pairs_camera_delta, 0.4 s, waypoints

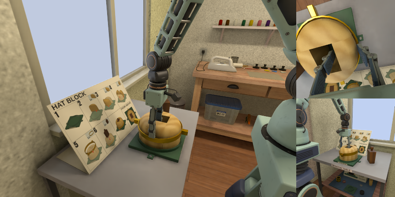R 31 123 657, -2 91 42, -37 38 -85, 69. Base. Camera 496, 2 -90 -43

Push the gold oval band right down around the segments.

position x=+1 y=+1 z=+3 rotation rx=+0.4 ry=-0.1 rz=+0.0 grip=-1 | base forward=+0 left=+0 turn_left=+0.0
